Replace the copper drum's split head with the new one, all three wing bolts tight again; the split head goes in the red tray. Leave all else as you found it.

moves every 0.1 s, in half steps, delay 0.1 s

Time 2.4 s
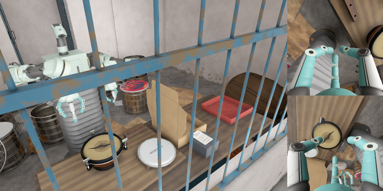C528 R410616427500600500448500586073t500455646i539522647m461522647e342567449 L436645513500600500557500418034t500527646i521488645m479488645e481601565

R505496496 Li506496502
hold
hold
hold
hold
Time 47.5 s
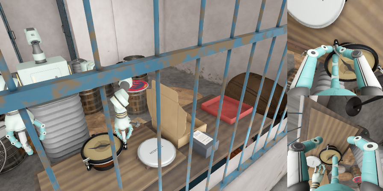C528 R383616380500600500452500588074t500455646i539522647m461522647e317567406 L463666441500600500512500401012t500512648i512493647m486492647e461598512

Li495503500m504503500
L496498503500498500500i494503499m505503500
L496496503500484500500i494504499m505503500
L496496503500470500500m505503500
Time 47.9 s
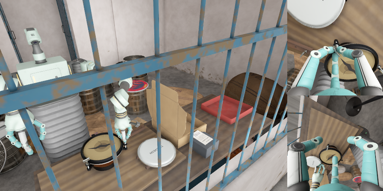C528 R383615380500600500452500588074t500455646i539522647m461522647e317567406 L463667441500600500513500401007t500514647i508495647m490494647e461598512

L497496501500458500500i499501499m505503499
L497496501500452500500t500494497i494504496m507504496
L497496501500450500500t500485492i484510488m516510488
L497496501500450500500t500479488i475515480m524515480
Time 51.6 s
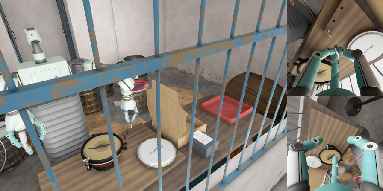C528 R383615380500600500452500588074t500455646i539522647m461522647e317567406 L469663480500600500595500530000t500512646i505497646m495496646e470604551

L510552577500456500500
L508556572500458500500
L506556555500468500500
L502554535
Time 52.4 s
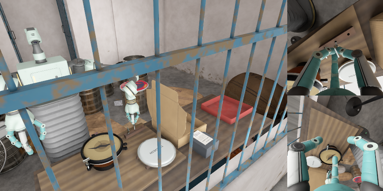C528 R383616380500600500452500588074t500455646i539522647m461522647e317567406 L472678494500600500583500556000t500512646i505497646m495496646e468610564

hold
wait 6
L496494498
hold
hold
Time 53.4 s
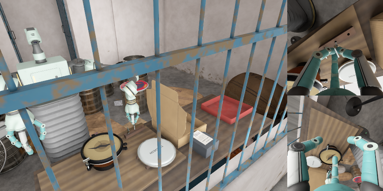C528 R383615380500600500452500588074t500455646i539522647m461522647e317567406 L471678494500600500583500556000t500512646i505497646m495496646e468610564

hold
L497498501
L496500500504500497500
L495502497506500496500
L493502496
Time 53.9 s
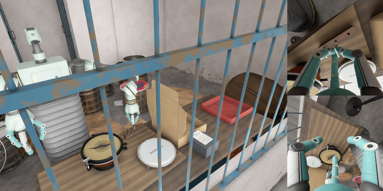C528 R383615380500600500452500588074t500455646i539522647m461522647e317567406 L471678493501600501583499556000t500512646i505497646m495496646e468610563

L495504497
L496506500
L497510501
L497510501
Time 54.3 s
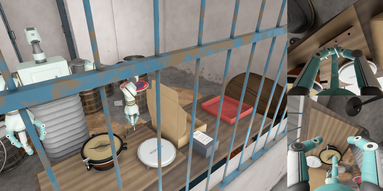C528 R383616380500600500452500588074t500455646i539522647m461522647e317567406 L471679493501600503583498556000t500512646i505497646m495496646e468611562

L497510501
L497510501
L497510501
L497510501
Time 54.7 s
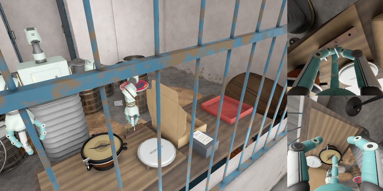C528 R383615380500600500452500588074t500455646i539522647m461522647e317567406 L471682493501600503583498556000t500512646i505497646m495496646e468612561

L497510501
L497510501
L497510501
L497508501
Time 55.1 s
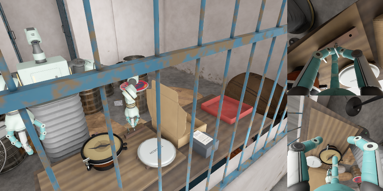C528 R383615380500600500452500588074t500455646i539522647m461522647e317567406 L471684493501600503583498556000t500512646i505497646m495496646e468613561

L497508501
hold
L497502501
hold
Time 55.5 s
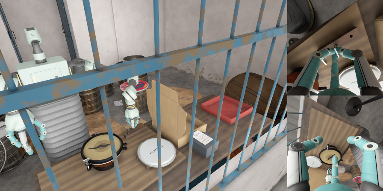C528 R383615380500600500452500588074t500455646i539522647m461522647e317567406 L471685493501600503583498556000t500512646i505497646m495496646e467614561

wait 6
Lt500489494i487508491m513508491
L497496501t500499500i499500500m501500500
L497494501t500502500i501499500m499499500
L497492501t500502500i502499500m498499500
Lt500503499i503499499m497499499
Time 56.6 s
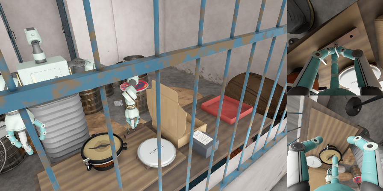C528 R383616380500600500452500588074t500455646i539522647m461522647e318567406 L471685493501600503583498556005t500515647i506496647m493494647e467614561

Lt500507499i510495499m492496499
Lt500511500i512493500m489495500
Lt500508501
Lt500502501i507496501
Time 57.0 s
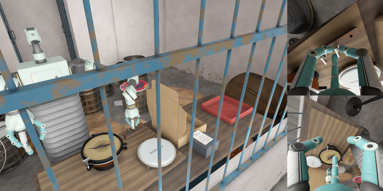C528 R383615380500600500452500588074t500455646i539522647m461522647e317567406 L471685493501600503583498556028t500525647i517490646m483489646e467614561

hold
Lm498500500
Lm499500500
L497488501t500506499i505497500m494497500
L497474501
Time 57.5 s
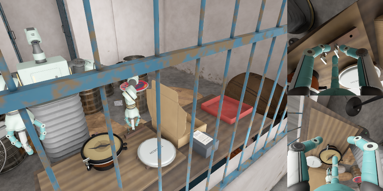C528 R383615380500600500452500588074t500455646i539522647m461522647e317567406 L471684493501600503583498556034t500525647i521488646m479488646e467614561

L494456495500502500500t500505500i505497500
L489442486500508500500
L476434468502518501500
L463430445502530501500
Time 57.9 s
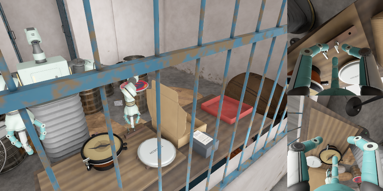C528 R383615380500600500452500588074t500455646i539522647m461522647e317567406 L470677491501600503585498552041t500529647i525486647m475486646e468610560

L451430428502540501500
L448434417499544502500
L446440416499546502500
L445450418499546502500
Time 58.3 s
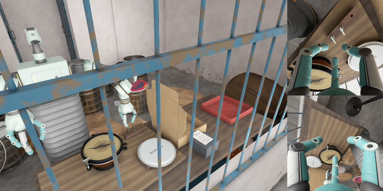C528 R383616380500600500452500588074t500455646i539522647m461522647e317567406 L462666478501600503595498530041t500529647i525486647m475486646e469606547

L445460418499546502500
L445470418499546502500
L446480416500546500500
L448488417500546500500
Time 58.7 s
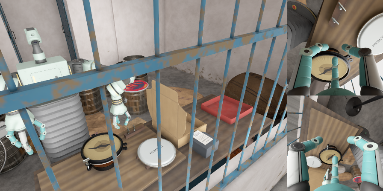C528 R383615380500600500452500588074t500455646i539522647m461522647e317567406 L452660462501600502600499500041t500529647i525486647m475486646e468603532

L447494419500546500500
L447496419497546501500
L445496418497546501500
L447496419497546501500
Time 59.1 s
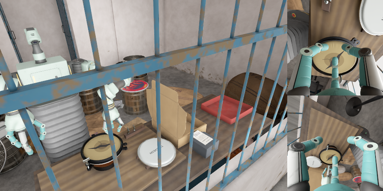C528 R383616380500600500452500588074t500455646i539522647m461522647e317567406 L443660448501600502596500473041t500529647i525486647m475486646e463602517

L448496417500546500500
L448496417499546502500
L445496418499544502500
L447496419497544501500
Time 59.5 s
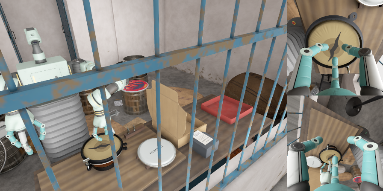C528 R383616380500600500452500588074t500455646i539522647m461522647e317567406 L435660436500600502587501451041t500529647i525486647m475486646e456600502

L447496419498546499500
L447498419498546499500
L447498419498546499500
L447496419497546501500
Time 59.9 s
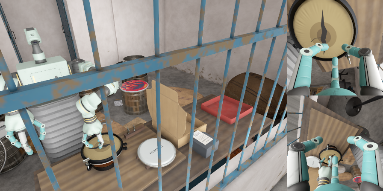C528 R382616380500600500452500588074t500455646i539522647m461522647e317567406 L425660420500600501569500427041t500529647i525486647m475486646e446598489

L454498427497542501500
L461504440498534499500
L473508461498522499500
L485506481500512500500
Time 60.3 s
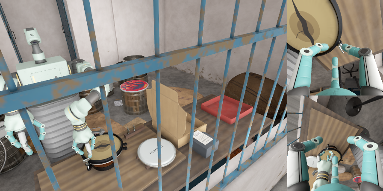C528 R382616379500600500452500588074t500455646i539522647m461522647e317567406 L419661410501600500554500416041t500529647i525486647m475486646e435597479

hold
hold
hold
hold
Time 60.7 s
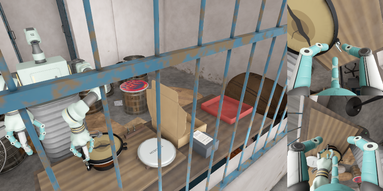C528 R382616380500600500452500588074t500455646i539522647m461522647e317567406 L418661409500600501553500415041t500529647i525486647m475486646e434598478

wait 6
L502496505
hold
hold
L500498504
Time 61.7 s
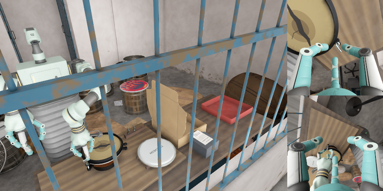C528 R382616380500600500452500588074t500455646i539522647m461522647e317567406 L419661410500600501553500415041t500529647i525486647m475486646e434598478

hold
hold
L502508501498500499500t500491500i493504500m507504500
L503518499t500488500i490506500m510506500
L503528499t500496499i495503499m504503499
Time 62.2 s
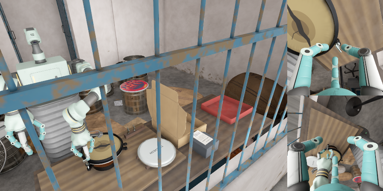C528 R382616380500600500452500588074t500455646i539522647m461522647e317567406 L419663409501600500553500415026t500520647i519489647m481489647e434598478

L500532500t500484492i480512489m520512489
L499532502t500498499i497501499m503501499
L498530504499498502500t500484494i483510491m517510491
L498520504499484502500t500478487i476514481m524514481
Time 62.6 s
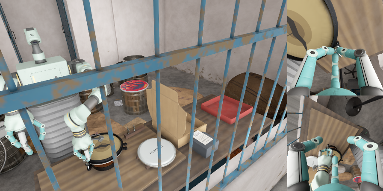C528 R382616380500600500452500588074t500455646i539522647m461522647e317567406 L419668409500600500553500415008t500513644i510494643m491494642e433602478

L495510504499468502500t500470478i467520467m533519467
L495504504500456500500t500475483i476516477m526517475
L493504505500452500500t500479488i480514484m521515482
L493502505500450500500t500482490i483512487m517513486
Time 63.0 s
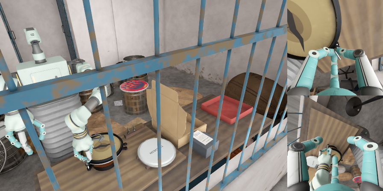C528 R382616380500600500452500588074t500455646i539522647m461522647e317567406 L419669409500600499569499428001t500511643i505496640m496494641e433603478

L490502506500450500500t500484491i485510489m514512488
L490504506500450500500t500486493i487508492m511511491
L490504506502450501500t500488495i489505494m507509494
L490504506501450503500t500490496i492503496m504508496
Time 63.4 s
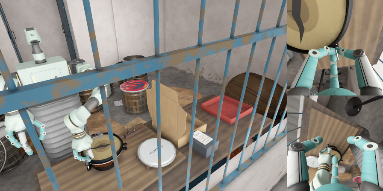C528 R383616379500600500452500588074t500455646i539522647m461522647e317567406 L418669408501600499587499450002t500512644i507498641m498493641e433604478

L490504506501448503500t500492497i494501498m501506498
L490506506501448503500t500494497i497499499m497505500
L490506506502448501500t500496499i499497501m494503502
L490506506502448501500t500497499i501496502m491502503
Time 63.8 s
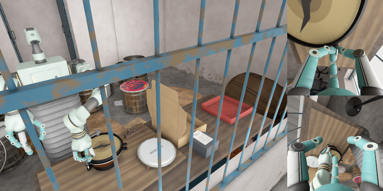C528 R382616380500600500452500588074t500455646i539522647m461522647e317567406 L418669408501600499598499480006t500515646i509498642m499491640e433605478

L490506506501448503500t500498500i502495502m490502504
L491506504501448503500t500498499i502495502m488501504
L493506505501448503500t500498500i502495502m487501505
L494506504502448501500t500498499i502497501e485524495
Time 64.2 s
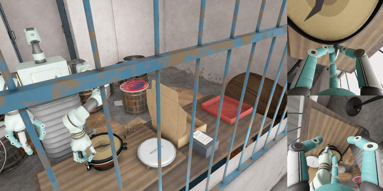C528 R382616380500600500452500588074t500455646i539522647m461522647e317567406 L417669408501600499600499509013t500518647i512493645m495489643e432607478

L494506504502450501500t500497499
L495504504502464501500t500495498i500500499m494504502
Lt500494498i497501499m498504500
Lt500492497i493504497m505505497
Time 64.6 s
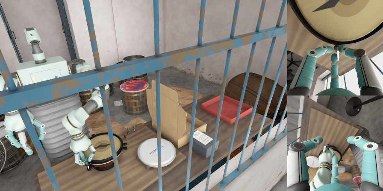C528 R382616380500600500452500588074t500455646i539522647m461522647e317567406 L417670408501600500596499528014t500516646i513493645m489491645e431609478

Li494503497m505505497
Lt500494498i497502499m503504499
Lt500496499i501500501m500502500
Lt500497499i503499502m499501501
Lt500498499i503498502m498501501
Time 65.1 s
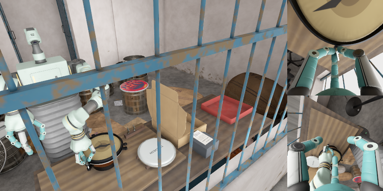C528 R382615380500600500452500588074t500455646i539522647m461522647e317567406 L417670408501600500596499528009t500515646i509495644m491493644e431609478

Lt500499499i501499500m499500500
Lt500499500i498501499m501500500
Lt500501500i499500499m499499500
Lt500502500i501499499m498499500
Lt500504500i503498500m496498500
Lt500508499i509495501m492496500
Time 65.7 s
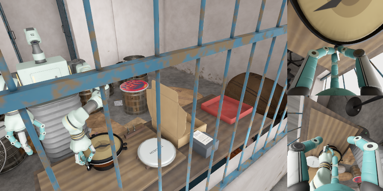C528 R382616379500600500452500588074t500455646i539522647m461522647e317567406 L417670408500600500596500528012t500518647i509494643m490492645e431609477

Lt500512499i512493502m488494501
Lt500509500i512493503m489495502
Lm492497502
hold
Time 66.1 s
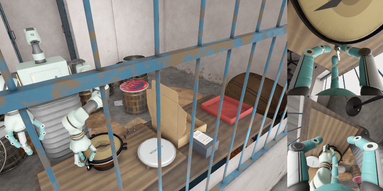C528 R382616379500600500452500588074t500455646i539522647m461522647e317567406 L416670408500600500596500528038t500528646i522487646m478486646e431609477

L499494502i503499501
L495490497m499499500
L490486497
L487484500
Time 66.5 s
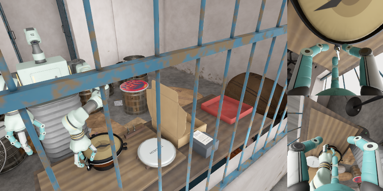C528 R382616380500600500452500588074t500455646i539522647m461522647e317567406 L416669407500600500596500528041t500529647i524486647m476486647e430609477

L485486508500502500500m499500500
L483490516500506500500
L478494520500510500500
L472496519500514500500
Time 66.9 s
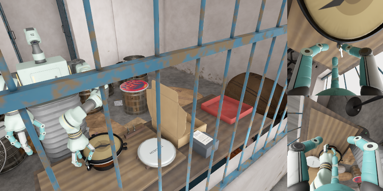C528 R382616379500600500452500588074t500455646i539522647m461522647e317567406 L414668408501600500596499526042t500530647i525486647m475486646e431608477

L465498511499516502500t500498500
L462498499499518502500
L467498485500518500500t500496499
L477496475500518500500t500495499
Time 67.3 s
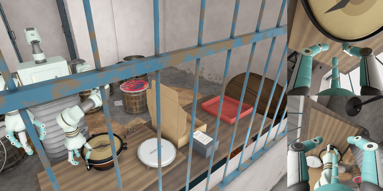C528 R383616380500600500452500588074t500455646i539522647m461522647e317567406 L409668409500600499598500517043t500532648i525486647m475486646e430608476

L491496469500518500500t500495498
L507496468500520500500t500495499
L522496475498520499500t500497499
L534496486498520499500
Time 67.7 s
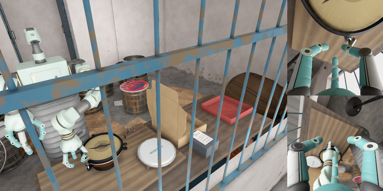C528 R382615380500600500452500588074t500455646i539522647m461522647e317567406 L407667404500600500600500505039t500525646i525486647m475486646e424606473

L538496499498518499500t500502500
L539498516500518500500t500504501
L535498529500518500500t500505502
L527498540500518500500t500507502
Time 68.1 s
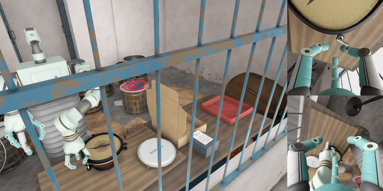C528 R382616379500600500452500588074t500455646i539522647m461522647e317567406 L412667404500600500600500496037t500523645i525486647m475486646e427606474

L515498546500518500500t500508502
L500498549500518500500
L482498545500518500500t500504501
L469498534500518500500t500501500
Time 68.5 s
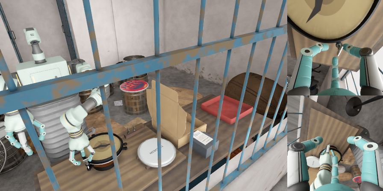C528 R383616379500600500452500588074t500455646i539522647m461522647e317567406 L415667410500600499599500484043t500532647i525486647m475486646e434606479

L463496519500518500500t500498500
L461496505502518501500
L466496492502518501500t500494499
L474496480500518500500t500493499
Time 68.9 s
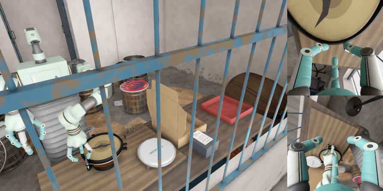C528 R383615380500600500452500588074t500455646i539522647m461522647e317567406 L410667413500600500597500474045t500535648i525486647m475486646e434606479

L485496472500518500500t500492498
L501496467498518499500
L514496469500520500500t500497499
L530498477500520500500
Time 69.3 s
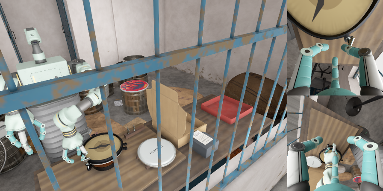C528 R382615380500600500452500588074t500455646i539522647m461522647e317567406 L408667408500600500593500463038t500524645i525486647m475486646e429605475

L536498491500520500500t500502501
L542498506498518499500t500504501
L541498521498518499500t500506502
L535498533499518502500t500507502
